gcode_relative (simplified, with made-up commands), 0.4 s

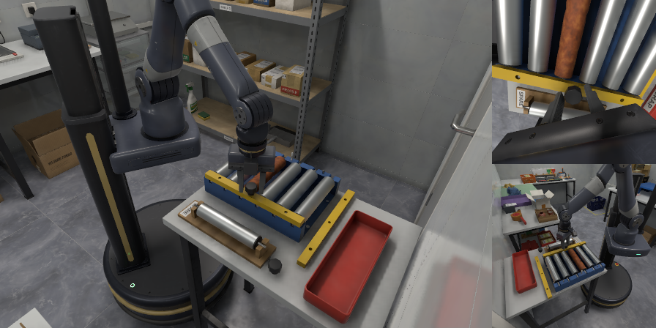R 207 -425 875, 1 -1 -100, 88 -47 1, 41. Base. Camera -48 -989 1430, 31 73 -61, 93 -38 1

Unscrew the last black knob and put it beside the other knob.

G91 G1 X0.0 Y0.3 Z-0.3 A0.6 B-0.1 C-47.2 S41.0
